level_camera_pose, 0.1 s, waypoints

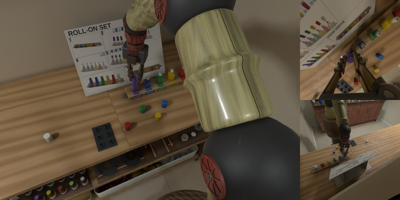R -26 683 593, -1 100 -1, 97 1 -26, 23. Base. Camera 796, 5 82 57, 100 -6 0
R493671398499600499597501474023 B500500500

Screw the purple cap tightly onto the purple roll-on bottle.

R494673398499600499597501474014
